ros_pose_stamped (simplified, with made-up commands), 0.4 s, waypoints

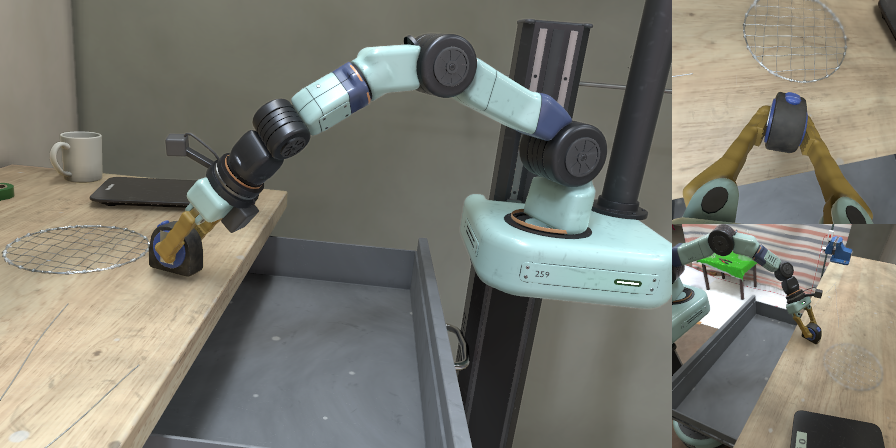R 146 -496 198, -21 -61 -77, -95 33 0, 30. Camera 853 -251 473, -95 -5 -30, -8 99 8
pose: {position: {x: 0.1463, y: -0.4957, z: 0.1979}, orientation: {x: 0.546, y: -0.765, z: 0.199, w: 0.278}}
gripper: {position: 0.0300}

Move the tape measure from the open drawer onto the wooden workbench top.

pose: {position: {x: 0.1467, y: -0.4955, z: 0.1945}, orientation: {x: 0.545, y: -0.765, z: 0.199, w: 0.278}}
gripper: {position: 0.0000}
